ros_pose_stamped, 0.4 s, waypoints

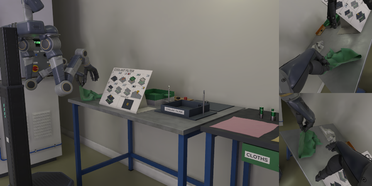R 393 -166 1033, 0 0 -100, 91 42 0, 96, tips 15 -12 123, 21 106 124, 4 106 125, -13 107 122, -28 104 102. L 430 18 974, 11 -7 -99, -82 56 -12, 0, tips 15 -39 126, 22 -51 126, 3 -49 126, -12 -47 122, -27 -49 109. Base. Camera -670 -1839 1270, 68 72 -17, 72 -69 -1
right_pose: {position: {x: 0.3926, y: -0.1656, z: 1.0326}, orientation: {x: 0.539, y: 0.843, z: 0.000, w: 0.001}}
right_gripper: {position: 0.0960}
right_thumb: {thumb_x: 0.0149, thumb_y: -0.0120, thumb_z: 0.1231}
right_index: {index_x: 0.0211, index_y: 0.1057, index_z: 0.1242}
right_middle: {middle_x: 0.0040, middle_y: 0.1063, middle_z: 0.1253}
right_ring: {ring_x: -0.0125, ring_y: 0.1067, ring_z: 0.1216}
right_little: {little_x: -0.0282, little_y: 0.1044, little_z: 0.1022}
left_pose: {position: {x: 0.4297, y: 0.0176, z: 0.9743}, orientation: {x: -0.465, y: 0.883, z: -0.054, w: 0.032}}
left_gripper: {position: 0.0000}
left_thumb: {thumb_x: 0.0151, thumb_y: -0.0392, thumb_z: 0.1256}
left_index: {index_x: 0.0219, index_y: -0.0510, index_z: 0.1259}
left_middle: {middle_x: 0.0026, middle_y: -0.0490, middle_z: 0.1257}
left_ring: {ring_x: -0.0124, ring_y: -0.0471, ring_z: 0.1219}
left_little: {little_x: -0.0273, little_y: -0.0488, little_z: 0.1093}
base: {forward: 0.0000, left: 0.0000, turn_left: 0.000}

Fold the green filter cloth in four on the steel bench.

right_pose: {position: {x: 0.3927, y: -0.1655, z: 1.0325}, orientation: {x: 0.539, y: 0.843, z: 0.000, w: 0.001}}
left_pose: {position: {x: 0.4323, y: 0.0169, z: 0.9837}, orientation: {x: -0.467, y: 0.881, z: -0.059, w: 0.035}}
left_thumb: {thumb_x: 0.0221, thumb_y: -0.0874, thumb_z: 0.0960}
left_index: {index_x: 0.0176, index_y: -0.0238, index_z: 0.1121}
left_middle: {middle_x: 0.0057, middle_y: -0.0350, middle_z: 0.1173}
left_ring: {ring_x: -0.0124, ring_y: -0.0478, ring_z: 0.1219}
left_little: {little_x: -0.0276, little_y: -0.0490, little_z: 0.1092}
